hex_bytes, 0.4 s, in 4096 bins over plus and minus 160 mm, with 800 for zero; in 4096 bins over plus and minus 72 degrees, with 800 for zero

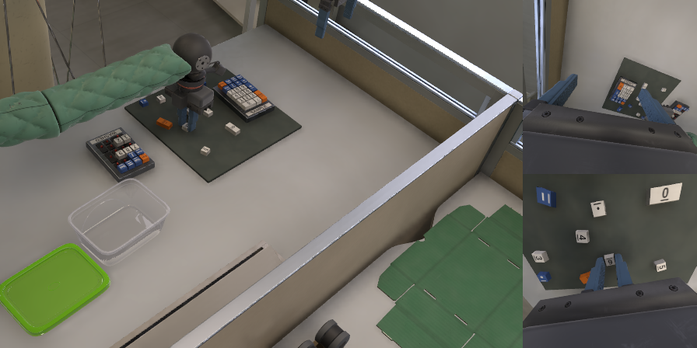R -40 1061 1173, 0 100 0, 81 0 -59, 20. L 280 803 1285, 0 100 0, -61 0 -79, 110. Camera 1088, 10 72 69, 99 -13 0

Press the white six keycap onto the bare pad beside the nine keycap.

8008078008047FE800E668007FF800800800800000
